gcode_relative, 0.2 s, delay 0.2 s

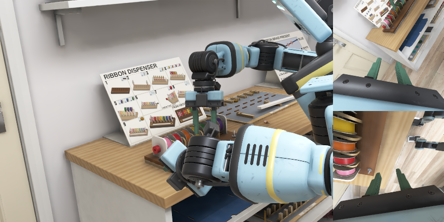R 480 101 122, -6 20 -98, -97 -25 1, 42. L 371 447 146, 66 -56 -50, -69 -18 -71, 40. Base. Camera -66 1111 523, 54 -80 -28, -84 -54 -8

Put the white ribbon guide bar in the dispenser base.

T1 G91 G1 X-0.1 Y-28.4 Z-1.5 A0.7 B-1.4 C6.9 S41.7
